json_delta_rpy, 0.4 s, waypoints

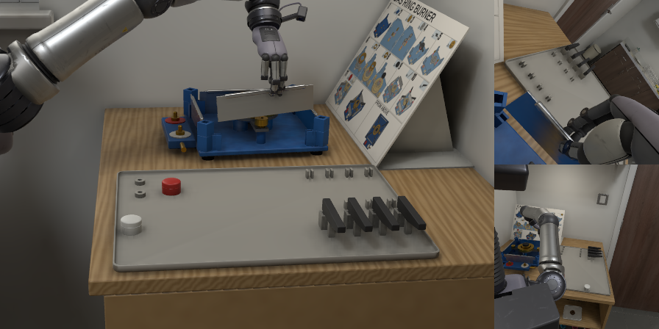R 554 -249 134, -1 0 -100, -45 -90 1, 2, tips 12 31 104, 20 45 106, 5 46 105, -8 36 47. Base. Camera -393 -1390 549, 57 74 -36, 79 -61 2

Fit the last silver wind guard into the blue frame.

{"arm": {"position": {"x": 0.3, "y": 0.2, "z": -14.7}, "rotation": {"roll": -2.0, "pitch": 5.7, "yaw": -3.0}, "grip": 0.00, "thumb": {"thumb_x": 1.7, "thumb_y": 12.2, "thumb_z": -4.3}, "index": {"index_x": -1.0, "index_y": -6.2, "index_z": -2.5}, "middle": {"middle_x": 0.2, "middle_y": -4.5, "middle_z": -2.7}, "ring": {"ring_x": 0.0, "ring_y": -0.9, "ring_z": 0.8}}, "base": {"forward": 0.2, "left": -0.1, "turn_left": 0.0}}
